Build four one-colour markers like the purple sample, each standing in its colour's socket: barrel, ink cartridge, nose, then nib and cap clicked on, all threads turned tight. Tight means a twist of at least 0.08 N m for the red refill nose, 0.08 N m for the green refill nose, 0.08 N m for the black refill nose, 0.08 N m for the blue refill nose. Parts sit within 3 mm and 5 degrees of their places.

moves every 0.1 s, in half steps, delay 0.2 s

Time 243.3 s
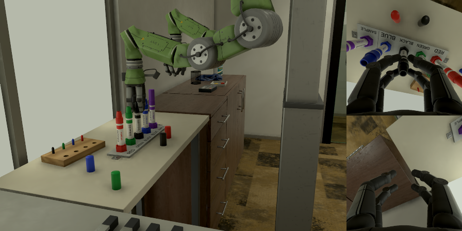C515 R504550639500600500425500434031t519476647i518524646m482523647r482477646e558511590 L466570538500600500503500400012t518514646i518486646m482486646r482514646e527517492

L501500497500386500500e498500501
L502500499500384500500e500502500
L502498499500384500500e500502500
L502498499500386500500e500502500
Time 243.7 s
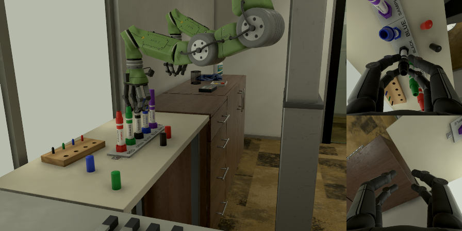C515 R504550639500600500425500434031t519476647i518524646m482523647r482477646e558511590 L466570538500600500579500439012t518514646i518486646m482486646r482514646e528515492

L502500499500386500500e500502500
L502498499500384500500e500502500
L501498497500392500500
L501500497500434500500
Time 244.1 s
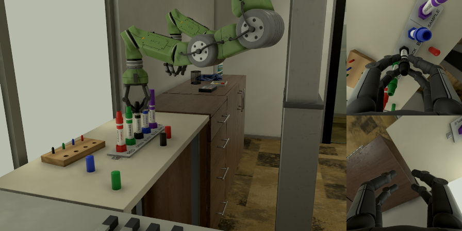C515 R504550639500600500425500434031t519476647i518524646m482523647r482477646e558511590 L466570538500600500598500522012t518514646i518486646m482486646r482514646e528516492

L502500499500476500500
hold
hold
Lt500498500i500502500m500502500r500497500
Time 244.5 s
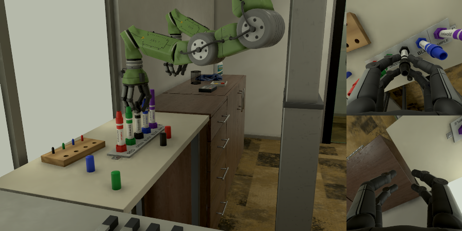C515 R504550639500600500425500434031t519476647i518524646m482523647r482477646e558511590 L466570538501600500573499568012t518514646i518486646m482486646r482514646e528514492

Lt500496500i500504500m500505500r500495500
Lt500496500i500504500
Lt500496500i500504500m500505500r500495500
Lt500496500i500505500m500505500r500495500
Lt500496500m500505500r500495500
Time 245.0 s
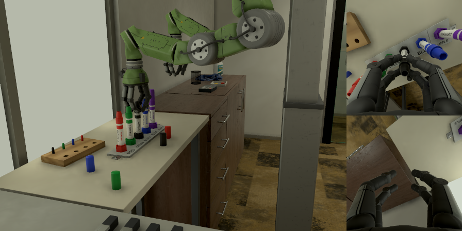C515 R504550639500600500425500434031t519476647i518524646m482523647r482477646e558511590 L466570538501600500573500568006t518511646i518489646m482490647r482510647e528514492

Lt500496500i500505500
Lt500496498i500506497m500507497r500493497
L502498496500508500500t500488495i500517492m500518491r500482491
L501498497501550502500t500485492i500521489m500522488r500478488
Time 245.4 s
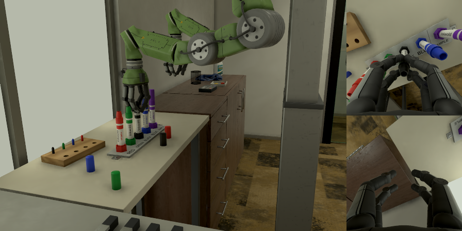C515 R504550639500600500425500434031t519476647i518524646m482523647r482477646e558511590 L466570538501600500574500568000t518507647i518493647m482493647r482507647e528514492

L502498499501592502500t500484492i500522488m500524487r500476487
L502500499500610500500t500484492i500523487m500525486r500475486
L502500499500616500500t500482490i500526484m500527483r500472483
L501498497500616500500t500480489i500529482m500530481r500470481
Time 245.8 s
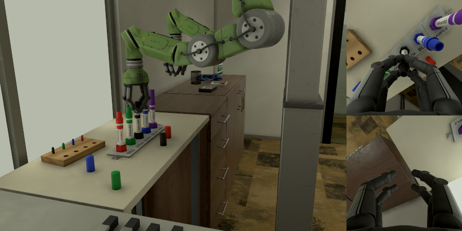C515 R504550639500600500425500434031t519476647i518524646m482523647r482477646e558511590 L466570538500600500593500537000t518505646i518494646m482495646r482505646e528516492

L502498499500616500500t500480488i500530481m500531480r500468480
L502498499500616500500
L501498497500614500500
L501500497500616500500
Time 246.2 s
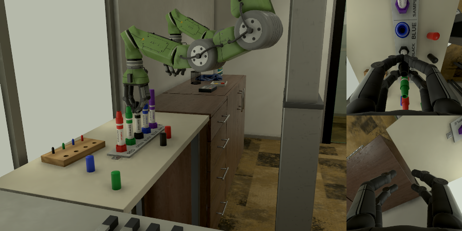C515 R504550639500600500425500434031t519476647i518524646m482523647r482477646e558511590 L466570538500600500588500452000t518504646i518494646m482495646r482505646e527519492

L502500499500616500500
L502498499500616500500
L502498499500616500500
L502500499500614500500
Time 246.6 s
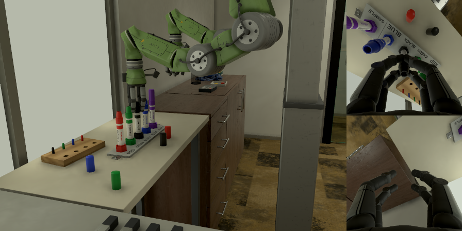C515 R504550639500600500425500434031t519476647i518524646m482523647r482477646e558511590 L466570538500600500519500402000t518504646i518494646m482495646r482505646e527523493

L501500497500614500500
L501498497500616500500
L502498496500616500500
L502500499500616500500
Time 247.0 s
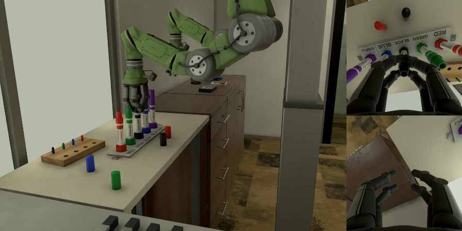C515 R504550639500600500425500434031t519476647i518524646m482523647r482477646e558511590 L466570538500600500437500423000t518504646i518494646m482495646r482505646e526526493

L502500499500616500500
L502498499500614500500e498502501
L502498496500614500500
L502500496500616500500e498500501
